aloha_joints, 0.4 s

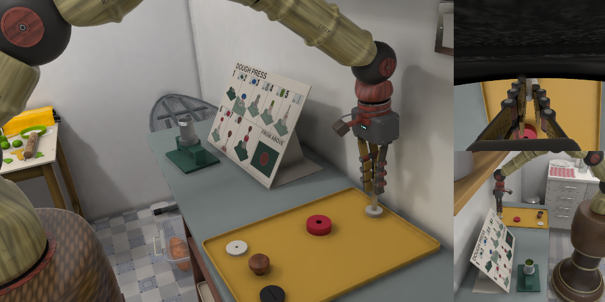R joints 0 42 22 63 0 48 -1, 782 8 84, 8 0 -100, 2 -100 0, 10. Torso joints 249. Camera 260 -627 574, 26 86 -43, 94 -34 -11
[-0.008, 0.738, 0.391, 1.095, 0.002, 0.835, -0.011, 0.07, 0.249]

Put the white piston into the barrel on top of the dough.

[-0.024, 0.685, 0.398, 1.135, 0.000, 0.840, 0.007, 0.00, 0.249]
